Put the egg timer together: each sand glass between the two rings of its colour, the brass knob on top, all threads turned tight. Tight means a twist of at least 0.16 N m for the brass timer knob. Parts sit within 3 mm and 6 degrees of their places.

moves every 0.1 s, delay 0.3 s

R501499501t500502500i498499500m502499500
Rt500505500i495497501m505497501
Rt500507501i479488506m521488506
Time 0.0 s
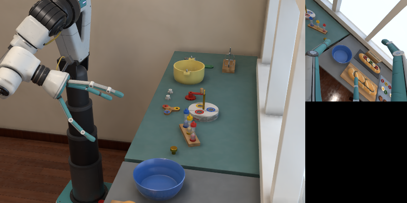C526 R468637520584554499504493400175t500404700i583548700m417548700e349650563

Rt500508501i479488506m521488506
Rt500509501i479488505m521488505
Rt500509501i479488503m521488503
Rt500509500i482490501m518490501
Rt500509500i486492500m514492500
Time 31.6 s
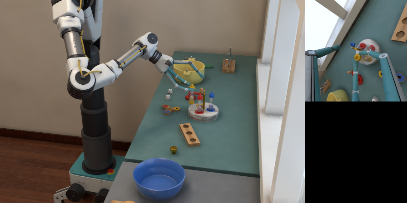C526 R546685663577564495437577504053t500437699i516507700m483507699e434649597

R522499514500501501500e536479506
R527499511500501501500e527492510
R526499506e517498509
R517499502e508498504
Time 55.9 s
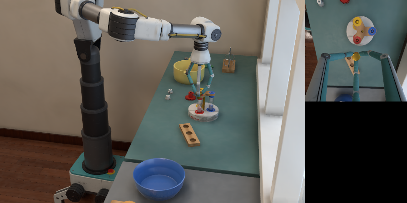C526 R552682644500600500578500438022t500483698i515509698m484509699e478592598

R506501516
R501502507
hold
hold
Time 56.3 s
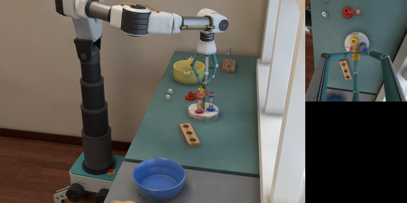C526 R559679659500600500586500449022t500483698i515509698m484509699e488592608

hold
R500500502
R500501502
R499503502500499500500
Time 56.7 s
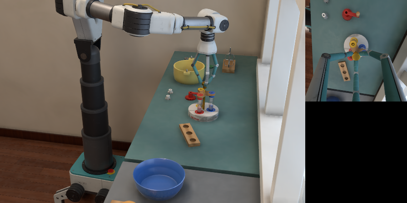C526 R560680660500600500587500451022t500483699i515509698m484509699e489592609

R499504501
R499504501t500508497i490493496m512493495
R499504501t500506498i492494497m509494497
R499503502499500500500
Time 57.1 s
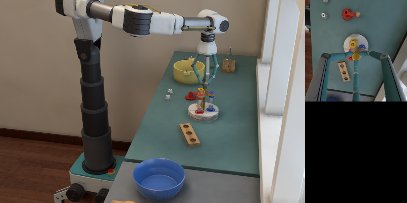C526 R560681661500600500587500451022t500483699i515509698m484509699e489593609

Ri491495497
R500500502
hold
R499499501
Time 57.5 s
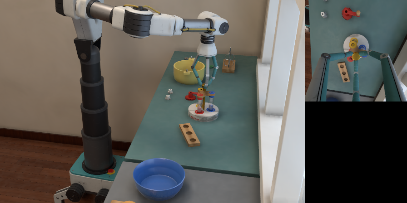C526 R560683661500600500588500452022t500482699i515508698m484509699e489594609

hold
hold
R499499501
R499500501
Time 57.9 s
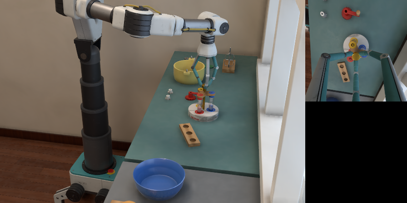C526 R560683661500600500588500452022t500482699i515508698m484509699e489594610

R499502502
R499503502
R499503502
R499502501500502500500
R499501502500512500500t500507498m511494496
R499501502500524500500t500509497i490493496m512493495
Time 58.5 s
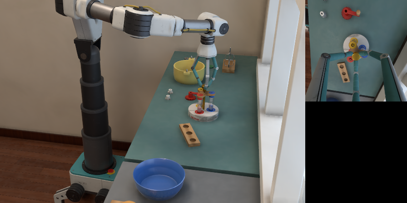C526 R560684661500600500587500452022t500482699i515508698m484509699e489594610

R500501502500541500500t500510497i488492495m514491495e501499501
R500500501500554500500t500510497i487492495
R500500501500563500500m514490495
R500500501500566500500
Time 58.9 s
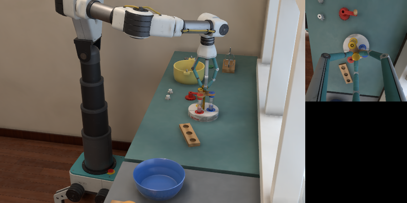C526 R560685661500600500581500441022t500483699i515508698m484509699e489595610

R500500501500567500500
R499500501499567500500
R499500501499567500500
R499500501499567500500
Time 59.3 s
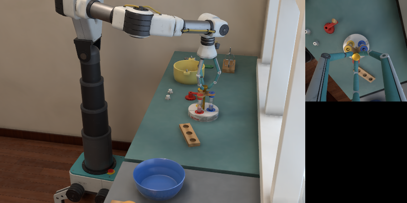C526 R560685660500600500526500403022t500483699i515508698m484509699e489594610

R499500501500567500500
R499500501500567500500e498499498
R499500501500567500500
R499500501499567500500
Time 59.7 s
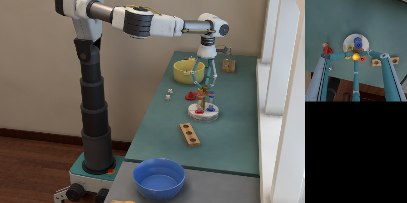C526 R560685660500600500458500409022t500483699i515508698m485509699e489594610

R499500501499567500500i486493495
R499500501500566500500
R499500501500566500500
R499500501500566500500
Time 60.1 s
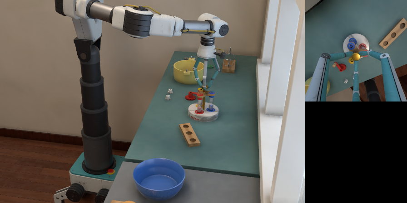C526 R560685660500600501405500467022t500483699i515508698m485509699e489594609

R499500502500567500500
R499500502500567500500e499499499
R499500502500567500500
R499500502500567500500
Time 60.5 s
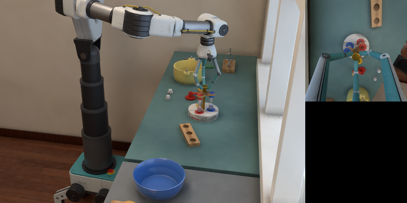C526 R560685660500600500415500553022t500483699i515508698m485509699e489594609

R499500502500566500500
R499500502500566500500
R499500502500566501500
R499500502500563501500i486494495m513490494e502499502
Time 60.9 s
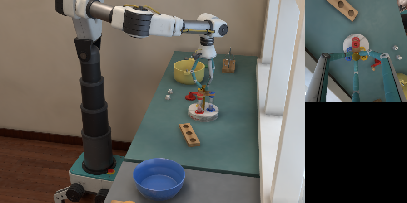C526 R560685660500600500479500598022t500483699i515508698m485509699e489594609

R499500502500545500500
R499500502500524500500
hold
hold
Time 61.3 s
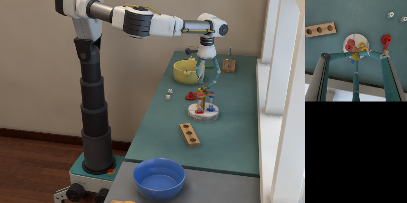C526 R560685660500600500554500584022t500483699i515508698m485509699e489594609

hold
R499500501500498500500t500508498i490495497m511493496
R500500501500495500500t500503499i497498499m504498499
R500500501500488500500t500499500i501500500m499500500
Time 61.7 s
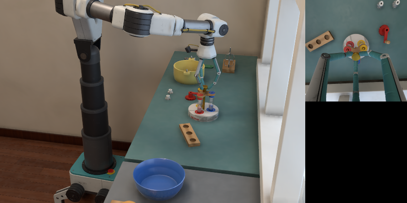C526 R560685661500600500571500571022t500483699i514508698m484508698e489593609

R500500501500479500500t500499500i501501500m499501500
R500500501500462500500t500498500i502501500m499501500
R500499501500448499500m499501500
R499498501500438499500
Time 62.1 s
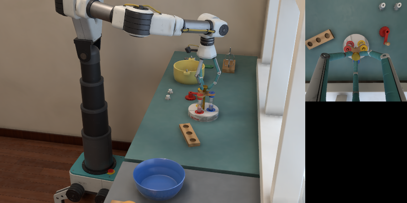C526 R560685661500600500565500576025t500481699i515509698m483508698e489593610

R499498501500434499500
R499498501500433500500
R499499501500433500500t500499500i501500500m500501500
R499499502500433500500
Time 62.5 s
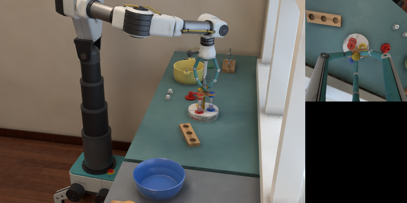C526 R560685660500600500509500600028t500480699i517510698m482509699e489594609

R499499502499433500500
R499498501499433500500e501498501
R499498501500433500500t500499501i501501501m499501501
R499498501500433500500
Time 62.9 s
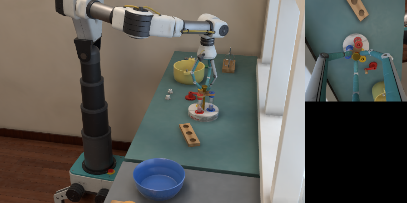C526 R560685660500600501435499576029t500479699i518510698m482510699e489594609

R499498501500433500500i502501501
R499499501500433499500
R499499502500433500500
R499499502500433500500
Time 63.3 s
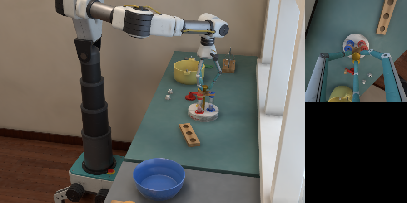C526 R560685660499600500401499516031t500478700i519511699m481511699e489594609

R499498502500433500500
R499499501500433500500
R499499501500433500500e499497499
R499499501500433500500
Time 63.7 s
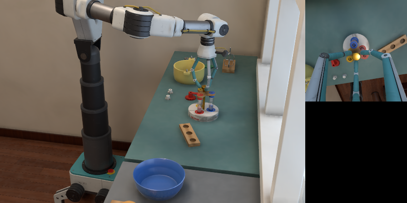C526 R560685660500600500426500432032t500478700i520511699m480511700e489594610

R500498501500433500500
R500498502500433500500
R500498501500433500500
R499498501500433500500
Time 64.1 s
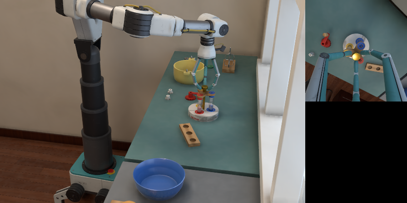C526 R560685660500600500498500400032t500478700i520511699m480511700e489594610

R499498501500433500500
R499499501500433500500
R499499501500433500500
R499499502500433500500
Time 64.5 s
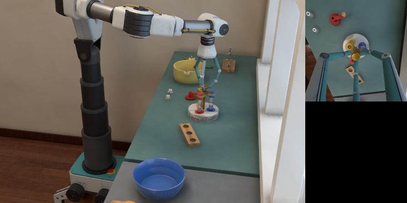C526 R560685660500600500563500422032t500478700i520511699m480511700e489594609

R499498502500437500500
R499498502500455500500
hold
R499499501
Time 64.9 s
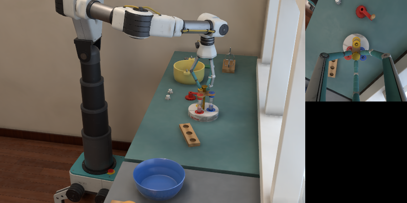C526 R560684660500600500600500501032t500478700i520511699m480511700e489595609

hold
hold
Rt500504500i498499500m503499500
Rt500506500i496498500m504497500
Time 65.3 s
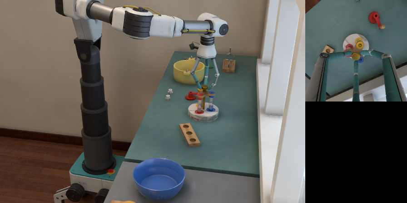C526 R560684660500600500595500530032t500478700i520511699m480511700e489595609

Rt500506500m504497500
Rt500501500i496498500m503498500
Rt500505498i496498499m505498498
Rt500510497i490495497m511494496
Rt500515495i485491494m516491494
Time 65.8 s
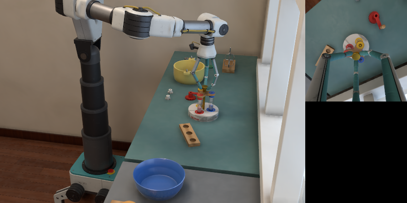C526 R560684660500600500595500530025t500481700i516509700m484509700e489595609

Ri485491494m516490494
R499499502500501500500t500511496i488493495m513492495
R500499502500511500500t500509497i491494496m510493496
R500499502500524500500e501498501
R499498502500541500500
R499498502500555500500t500510497i489495496
R499499502500563500500t500512497i488494496m512492496
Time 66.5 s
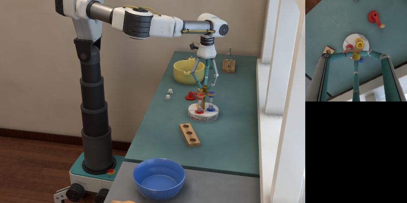C526 R560685660500600500597500523022t500483699i516508699m485509699e489595609

R499499502500566500500t500513496i486492495m514491495
R499498502500566500500
R500498502500567500500i485491495m515490494
R500499501500567500500
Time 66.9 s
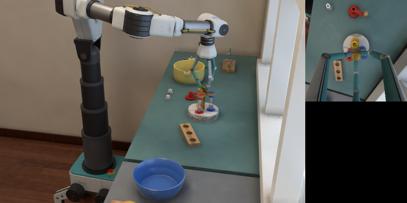C526 R560685660500600500592500460022t500483699i515509699m485509699e489594609

R500499501499567500500e501498501
R500499501499567500500
R500499501500567500500t500509497i491495496m510493496
R500498501500567500500
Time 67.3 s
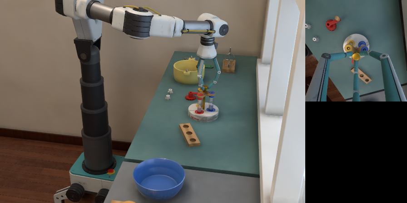C526 R560685660500600500536500407022t500483699i515509699m485509699e489595609

R499498501500567500500i490494496m511492496
R499498501500567500500t500510497i489493496m512491495
R499499501499566500500
R499499501499566500500
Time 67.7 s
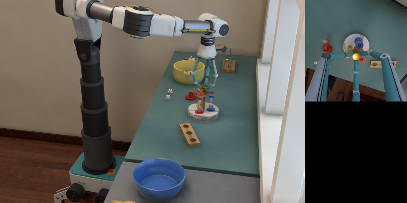C526 R560685660500600500458500409022t500483699i515509698m485509699e489594609

R499498501499567500500t500508498i490494497m510492496e501498501
R499498501500567500500
R499498501500567500500
R499499501500567500500
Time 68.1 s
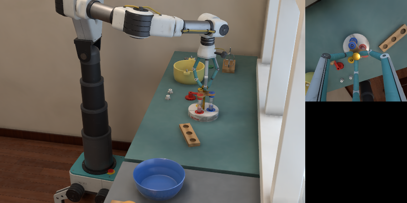C526 R560685660500600500406500466022t500483699i516509699m485509699e489594609

R499499501500567500500
R499499501500567500500
R499499501500567500500
R499499502499567500500e502498502
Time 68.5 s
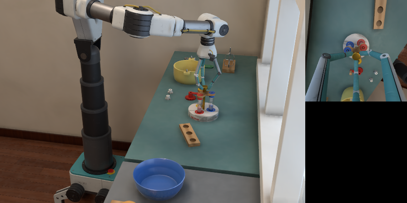C526 R560685660500600500406500535022t500483699i516509699m485509699e489594609

R499499502499566500500
R499498502500566500500
R499498501500567500500
R499499501500567500500
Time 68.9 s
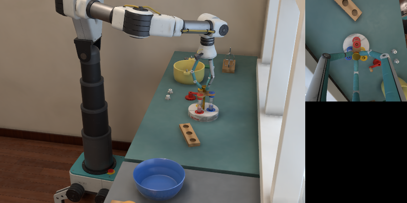C526 R560685660500600500469500595022t500483699i516509699m485509699e489594609

R499499502500563500500
R499498502500545500500
hold
hold
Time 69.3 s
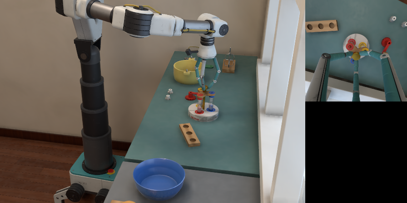C526 R560685660500600500546500589022t500483699i516509699m485509699e489594609

hold
hold
R499499502500498500500t500507498i492496498m507494498
R499499502500495500500t500502499i497499499m502498499
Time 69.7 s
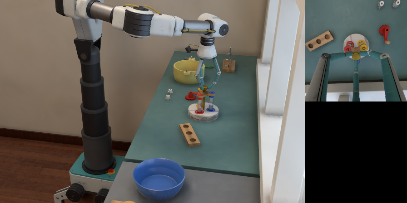C526 R560685660500600500570500571022t500482699i516508699m485509699e489594609

R499499502500489500500t500499500i501500500m499500500
R499499501500480500500t500499500i502500500m499501500
R499499501500464500500t500498500i502501500m499501500
R499499501500448500500t500498500i502501500m499502500e499498499
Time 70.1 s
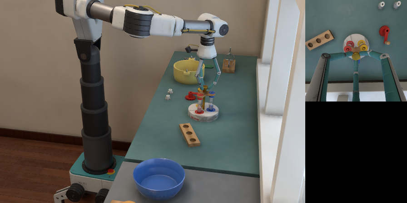C526 R560685660500600500568500574024t500482699i516509699m484509699e489594609

R499499501500438500500t500498500m498502500
R499498501500434499500t500498500m499501500
R499498501500434499500i501501500m499501500
R499499501500433500500
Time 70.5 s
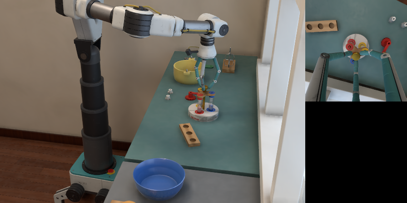C526 R560685660500600500528500596028t500479699i518510699m482510699e489594609

R499499501500433500500
R500499502500433500500m499500500
R500499502500433500500
R499499501500433499500
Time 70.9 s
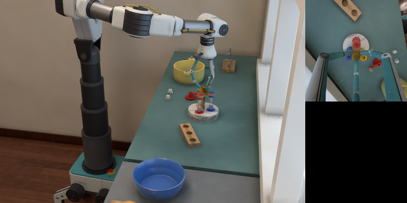C526 R560685660500600500460500592031t500478700i519511699m481511699e489594609

R499499501500433499500i501501500
R499499501500433500500e501498501
R499499501499433500500
R499499502500433500500
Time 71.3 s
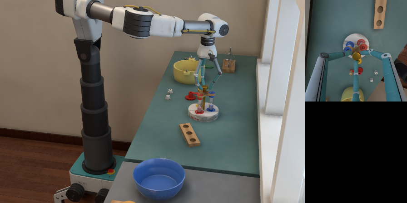C526 R560685660500600501403500526032t500477700i519511699m480511699e489594609

R499498502500433499500
R499498501500433500500
R499498501500433500500
R499499501500433500500
